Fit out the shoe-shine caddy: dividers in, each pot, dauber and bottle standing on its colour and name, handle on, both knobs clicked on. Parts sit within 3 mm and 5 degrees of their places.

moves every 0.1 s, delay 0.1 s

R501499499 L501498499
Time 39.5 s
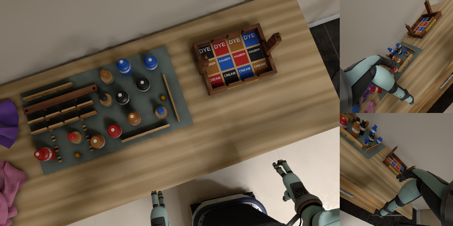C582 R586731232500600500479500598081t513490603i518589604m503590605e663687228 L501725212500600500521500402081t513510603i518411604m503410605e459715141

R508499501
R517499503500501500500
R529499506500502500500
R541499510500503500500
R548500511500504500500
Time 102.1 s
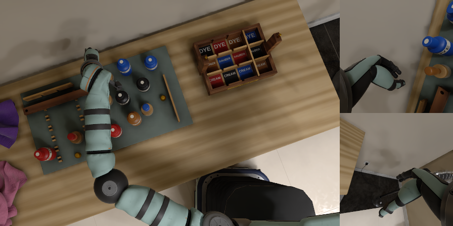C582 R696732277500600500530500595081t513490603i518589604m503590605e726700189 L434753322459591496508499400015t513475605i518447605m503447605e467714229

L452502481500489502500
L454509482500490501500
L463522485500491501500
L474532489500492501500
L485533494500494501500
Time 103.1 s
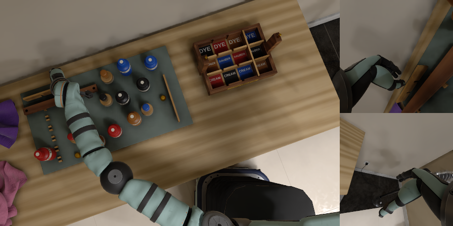C582 R696732277500600500530500595081t513490603i518589604m503590605e726700189 L407775312459590485533499406015t513475605i518447605m503447605e470725234

L501510499
hold
hold
hold
hold
hold
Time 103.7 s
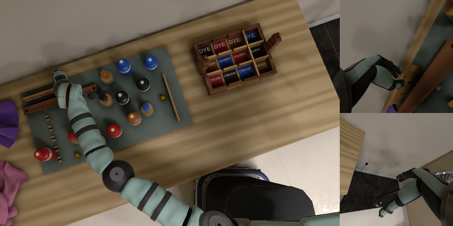C582 R696732277500600500531500595081t513490603i518589604m503590605e726700189 L407779312459590485533500406015t513475605i518447605m503447605e470727235

L502498499
hold
hold
L501498499
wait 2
L502505499501501500500
L502512500
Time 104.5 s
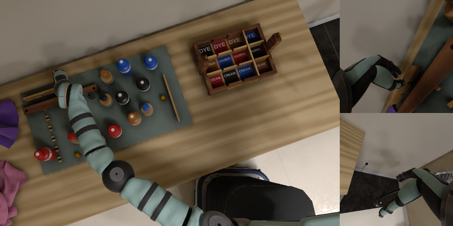C582 R696732277500600500531500595081t513490603i518589604m503590605e726700190 L407779312459590485533500406015t513475605i518447605m503447605e470727235

L501514500
L501513499
L501507498
hold
hold
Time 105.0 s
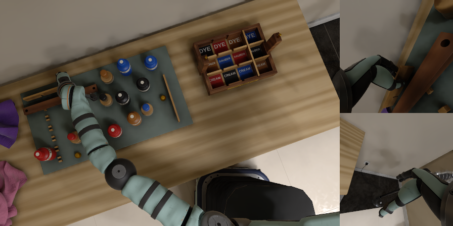C582 R696732277500600500530500595081t513490603i518589604m503590605e726700189 L407786312459590486533500405015t513475605i518447605m503447605e471731236

Lt500497500i500502500m500502500
Lt500494500i500504500m500505500
hold
Lt500495500i500504500m500505500
Lt500495500i500504500m500505500
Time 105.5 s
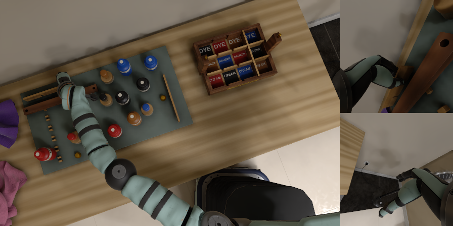C582 R696732277500600500531500595081t513490603i518589604m503590605e726700190 L408786312459590486533500405006t513469605i518451605m503452605e471731236

Lt500495500i500504500m500505500
L501498499t500500499i500505500m500499500
Lt500495498i500502499m500502499
Lt501489496i499505498m500504498
Lt502483494i499507496m500506497
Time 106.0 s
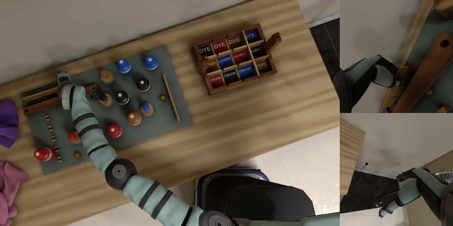C582 R696732277500600500531500595081t513490603i518589604m503590605e726700190 L408786312459590486533500405003t513469605i518454605m503453606e471731236

L501496498t502483494i499508496m501506497
L501487498
L501478499
L501475499i499509497m500506497
L501478498
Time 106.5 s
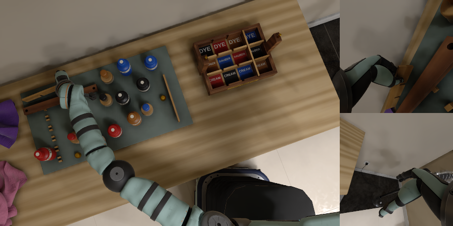C582 R696732277500600500531500595081t513490603i518589604m503590605e726700189 L408779312459590486533500405001t513467604i518453605m504454606e470727234

L500486498
hold
L501498499
hold
L501497498
L501491498
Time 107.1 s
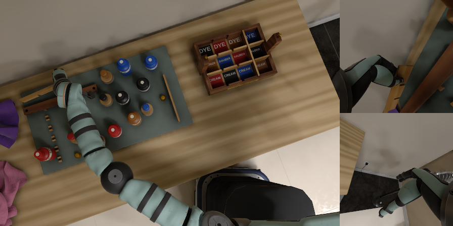C582 R696732277500600500530500595081t513490603i518589604m503590605e726700190 L408776312459590486533500405001t513467604i517453605m503454605e469725234

L501484499
L504479499501502501500
L508476499500504501500
L520476499500506500500
L533478500500508500500t500485494i500510496
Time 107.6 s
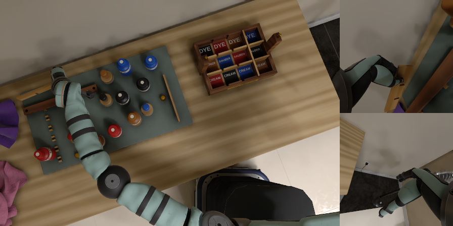C582 R696732277500600500531500595081t513490603i518589604m503590605e726700189 L410766313458590488529501404001t513467604i517453605m503454605e467719229

L544483500500510501500
L551486501501511500500
L554488501500513500500
L554488501500515500500
L553488501501516500500e499487490
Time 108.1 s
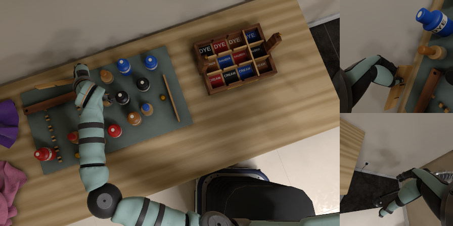C582 R696732277500600500531500595081t513490603i518589604m503590605e726700190 L436759314454589498508501400001t513467604i518453605m503454606e463710218

L553488501500516500500e501487494
L553487501500517501500e501491497
L553489501500518501500e500498499
L552488501500518500500
L551489500500518500500
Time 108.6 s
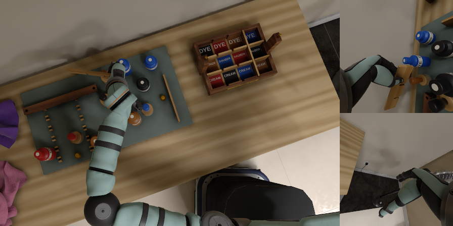C582 R696732277500600500531500595081t513490603i518589604m503590605e726700190 L464753315454588513476502403001t513467604i518453605m503454606e464706216

L550488501501518500500
L549489502501518500500
L549489502500518501500
L549488501500518501500
L549488501500518501500
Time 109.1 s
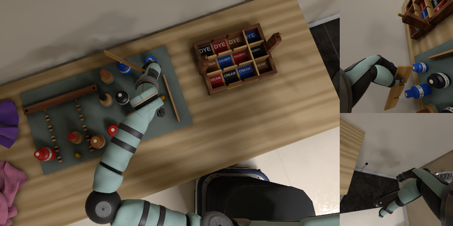C582 R696733277500600500531500595081t513490603i518589604m503590605e726700190 L492747317459587528445501416001t513467604i518453605m503454606e465708220

L549488501501518500500
L550488501501518500500
L550488501500517501500
L551488501500517501500e513506528
L551488501501517501500e515504528
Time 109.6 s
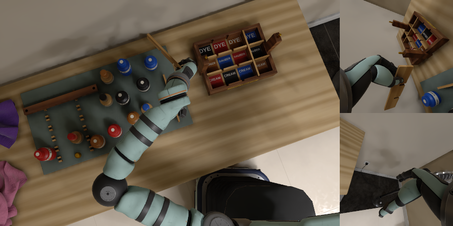C582 R696732277500600500531500595081t513490603i518589604m503590605e726700190 L520741319469586541421500439001t513467604i518453605m503454606e469711233

L551489501501516500500e517506529
L551492501501515500500e520506530
L549502501500514500500
L544512501500512501500
L533526501501511501500
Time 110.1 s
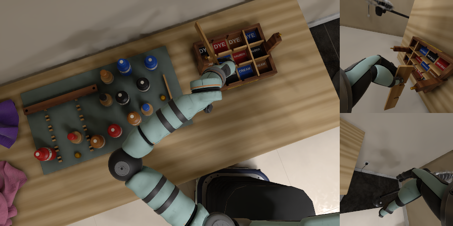C582 R696733277500600500531500595081t513490603i518589604m503590605e726700189 L548740320481585548407499464001t513467604i518453605m503454606e480715248

L522535500501510500500
L511533499500507499500
L503526499500504499500
L500522499500502500500
L499521499
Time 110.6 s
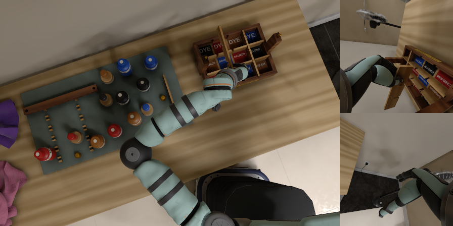C582 R696733277500600500530500595081t513490603i518589604m503590605e726700189 L557756321487585551403499477001t512467604i518453605m503453606e482725251

L499528499
L499534499
L499530499t501486495m500507497
L499521499
L499510499
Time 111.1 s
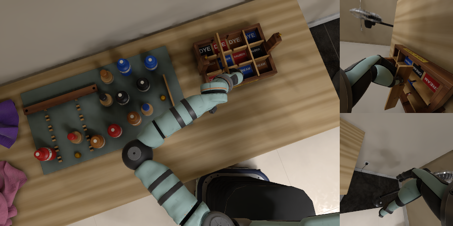C582 R696733277500600500531500595081t513490603i518589604m503590605e726700189 L557772321487585551403499477001t512467605i518453605m503454606e483734249

hold
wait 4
L499499499
hold
hold
hold
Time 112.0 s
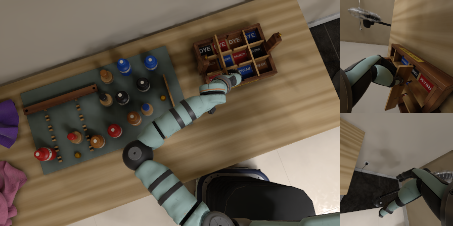C582 R696733277500600500530500595081t513490603i518589604m503590605e726700189 L557774321487585551403499477001t512467605i518454605m503454606e483734249

L499499499502499499500
L499499499503498499500
L499501498
L499502499
L500503499
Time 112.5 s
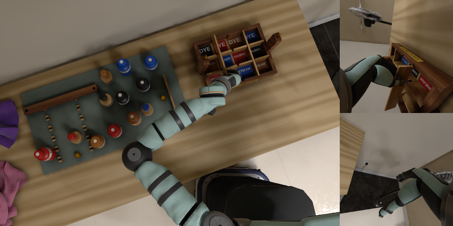C582 R696733277500600500531500595081t513490603i518589604m503590605e726700189 L556775321487584553403500476001t512467605i518454605m503454606e482736248

L500504499
L499503499
L499502499500500499500
L500501498499500499500
L500500497
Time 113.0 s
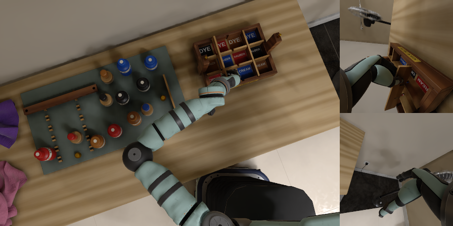C582 R696733277500600500530500595081t513490603i518589604m503590605e726700189 L556778321488585552403501476001t512467605i518454605m503454606e482737248

L499499498498500499500
L499499499497500499500
L500499500497500499500
L501499500498500499500
L500500500498500500500
